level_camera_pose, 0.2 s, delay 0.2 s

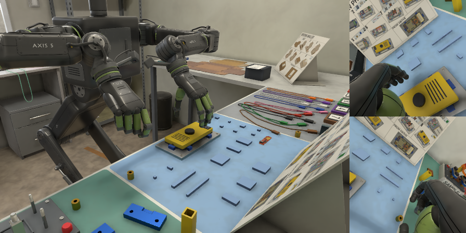R -102 285 536, 0 100 0, 74 0 -68, 28, tips 16 17 107, 16 76 107, 6 43 74, -10 40 66, -21 39 60. L 48 306 691, -1 100 -1, -74 -1 67, 87, tips 15 4 124, 21 -98 125, 4 -98 125, -12 -99 122, -27 -95 107. Base. Camera 388, 0 40 92, 100 -1 0
R475571384500600500574500432028t500500500i500500500m500500500r500500500l500500500 L512577423499600499426499567087t500500500i500500500m500500500r500500500l500500500 B500500500

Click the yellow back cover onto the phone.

Ri500501500l500500499 L513569428499600499426500567087l499496499
